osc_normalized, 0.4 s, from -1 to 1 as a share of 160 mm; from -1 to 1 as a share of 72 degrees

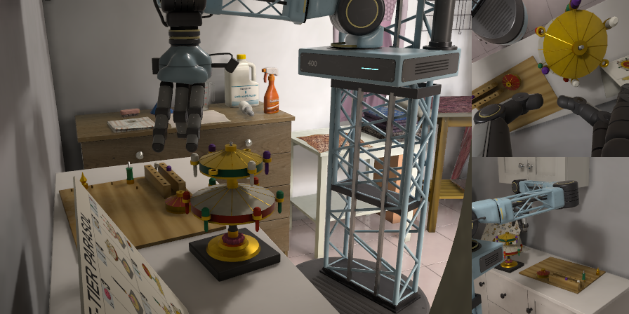R 729 127 1050, 1 0 -100, 69 73 1, 23, tips 0 -24 158, 30 125 157, 0 22 160, -30 122 159. Base. Camera 1204 899 1283, -58 -76 -30, -79 61 -2

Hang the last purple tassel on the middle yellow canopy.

[-0.213, -0.524, -0.158, 0.007, 0.004, -0.172, 0.70, 0.000, 0.000, 0.000, 0.000, 0.000, 0.000, 0.000, 0.000, 0.000, 0.000, 0.000, 0.000, 0.000, 0.000, 0.000]
